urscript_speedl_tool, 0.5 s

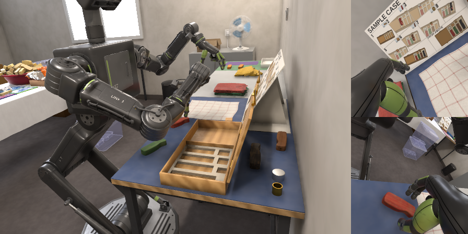R -8 378 990, -5 100 6, -57 -8 82, 50, tips 15 15 124, 23 80 125, 6 79 125, -10 40 66, -22 39 60. L 168 249 1266, 0 100 0, -94 0 35, 96, tips 15 12 123, 23 -106 124, 6 -106 125, -10 -40 67, -21 -39 60. Base. Camera 446, -3 37 93, 100 9 0

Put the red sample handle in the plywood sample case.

speedl(in_tool([-0.012, 0.014, 0.002, 0.00, 0.01, -0.07]), a=5) # right
rq_move(122) # right
set_thumb([0.000, 0.000, 0.000]) # right
set_index([0.000, 0.000, 0.000]) # right
set_middle([0.000, 0.000, 0.000]) # right
set_ring([0.000, 0.000, 0.000]) # right
set_little([0.000, 0.000, 0.000]) # right
speedl(in_tool([0.002, 0.000, -0.001, 0.00, 0.00, 0.00]), a=5) # left
rq_move(0) # left
set_thumb([0.000, 0.000, 0.000]) # left
set_index([0.000, 0.000, 0.000]) # left
set_middle([0.000, 0.000, 0.000]) # left
set_ring([0.000, 0.000, 0.000]) # left
set_little([0.000, 0.000, 0.000]) # left
set_base([0.000, 0.000, 0.000])
